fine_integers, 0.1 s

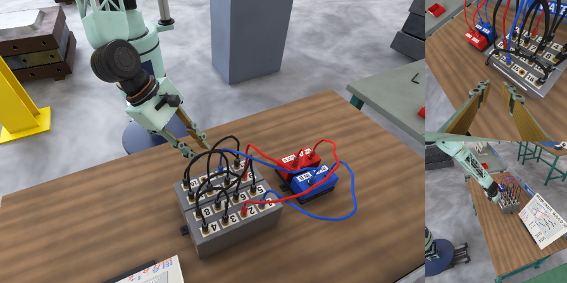R 868 36 139, 23 44 -87, 56 -79 -25, 36. Base. Camera 1355 -116 721, -63 26 -73, 41 91 -3
86850,3553,13915,-26172,-7572,-5047,3558,0,0,0

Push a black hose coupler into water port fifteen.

87655,8009,13341,-26913,-3749,-5103,3560,-12,-3,0
